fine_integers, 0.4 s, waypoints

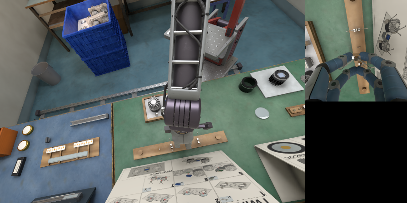R 814 327 95, 0 -1 -100, 71 71 0, 12, tips 18 -13 145, 18 14 145, -18 6 146, -18 -3 146. Base. Camera 926 407 655, -25 -43 -87, -66 73 -17
81383,32698,9498,12032,28987,-73,1175,1786,-1344,14543,1842,1431,14550,-1842,557,14584,-1842,-338,14569,0,0,0

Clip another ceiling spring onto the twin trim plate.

75074,27525,10829,18281,25506,-53,0,1805,1709,12703,1842,-2814,11581,-1842,-3645,11138,-1842,3882,11037,-6,6,-3
